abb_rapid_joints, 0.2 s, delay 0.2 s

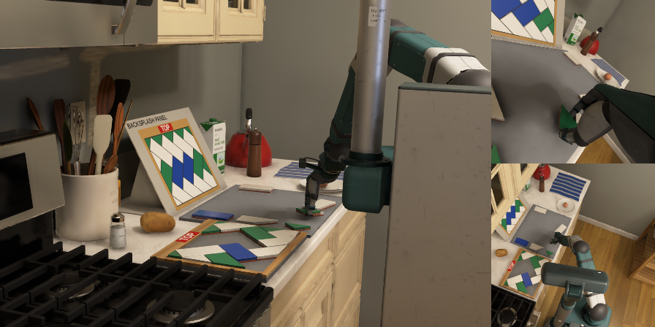R joints -36 67 81 -6 17, 589 414 38, -7 17 -98, 92 39 0, 16, tips 15 25 124, 15 67 126, 7 44 68. Torso joints 852. Base. Camera -1211 11 540, 93 31 -20, 32 -95 3
MoveAbsJ [-36.0,67.0,80.7,-6.1,16.7], vmax, fine, tool0;
g_MoveTo 16.0;
Set_thumb [15.2,24.6,124.5];
Set_index [15.2,67.4,125.5];
Set_middle [6.5,43.7,68.2];
Set_torso [852.1];
Set_base [0.0,0.0,0.0];

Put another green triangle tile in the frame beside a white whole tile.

MoveAbsJ [-36.0,65.6,81.5,-5.4,16.7], vmax, fine, tool0;
g_MoveTo 0.6;
Set_thumb [15.2,30.6,123.4];
Set_index [15.2,61.4,124.5];
Set_middle [6.5,43.7,67.1];
Set_base [-0.3,0.0,0.0];
